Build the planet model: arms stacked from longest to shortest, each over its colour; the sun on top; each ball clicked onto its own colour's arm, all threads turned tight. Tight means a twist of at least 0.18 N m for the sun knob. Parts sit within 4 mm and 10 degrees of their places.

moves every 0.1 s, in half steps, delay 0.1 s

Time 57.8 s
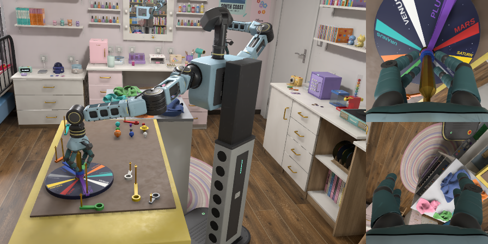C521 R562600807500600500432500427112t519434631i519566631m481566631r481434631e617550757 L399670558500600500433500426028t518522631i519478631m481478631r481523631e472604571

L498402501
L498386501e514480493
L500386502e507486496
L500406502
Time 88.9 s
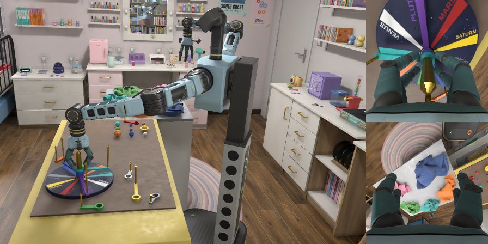C521 R506600799500600500466500406112t519434631i519566631m481566631r481434631e578551776 L399669558501600496405500467028t519522631i519478631m481478631r481522631e473600562

L503386503
L509368498
L520372493500502498500
L544400480500506498500
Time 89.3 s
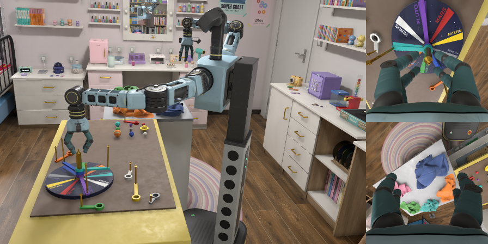C521 R507600800500600500466500406112t519434631i519566631m481566631r481434631e578551776 L401647557501600496405499468028t519522631i519478631m481478631r481522631e476595559

L568444468502508499500
L592496456502508499500
Re503496495 L609536447502510499500e613492453
L617562446502510499500e622494459
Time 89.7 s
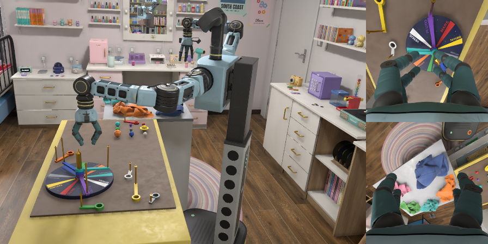C521 R507600799500600500466500406112t519434631i519566631m481566631r481434631e578551775 L415642550500600496404499472028t519522631i519478631m481478631r481522631e490592552

L619576446504512499500i500501501e621496469
L617580446504510499500e617494480
L617578446502510499500e610496489
L617576446502510500500
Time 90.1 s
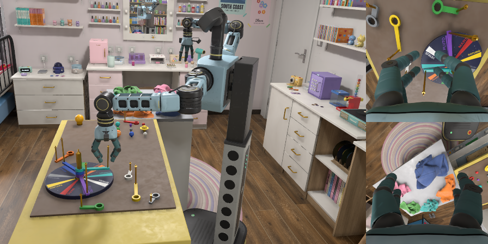C521 R507600800500600500466500406112t519434631i519566631m481566631r481434631e577551775 L436656539500600498402500479027t519522631i519478631m481478631r481522631e511592547

L613576446502512500500
L606576451502510500500
L592570457502508499500
L568556470500506498500
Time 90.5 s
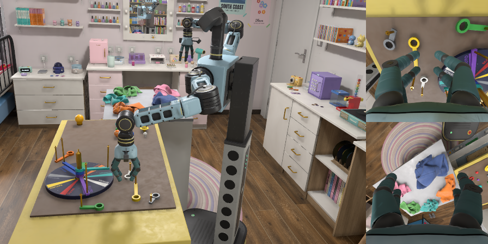C521 R507600800500600500466500406112t519434631i519566631m481566631r481434631e577550776 L455669530499600500401499485027t519522631i519479632m481478631r481522631e525590548

L542538482e524508504
L521522491500502500500
hold
L502502500
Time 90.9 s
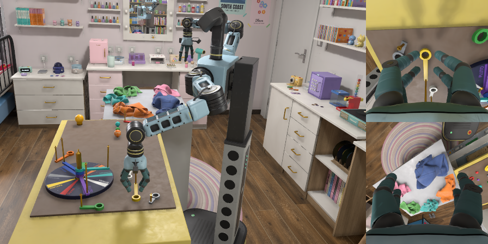C521 R506600799500600500466500406112t519434631i519566631m481566631r481434631e577550776 L461675527499600500401499487027t519522631i519479632m481478631r481522631e529591549

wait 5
L499500504
hold
hold
hold
L500516506i500499500
L499532510t500501500
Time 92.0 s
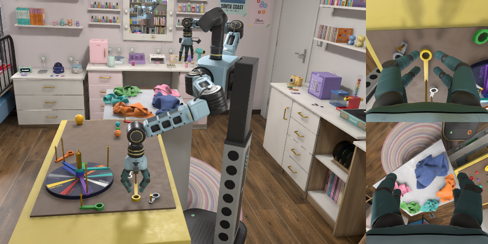C521 R507600800500600500466500406112t519434631i519566631m481566631r481434631e577550776 L461675527499600500401499487027t519522631i519479632m481478631r481522631e528591549

L501548513499498498500
L501556513
L502552509
L500540506
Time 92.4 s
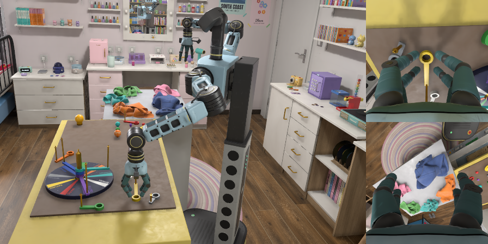C521 R507600800500600500466500406112t519434631i519566631m481566631r481434631e577550776 L461683529501600500401501486029t519523631i519478632m481478631r481522631e525593548

L499522504
hold
hold
Lt500495500i500506500m500505500r500496501
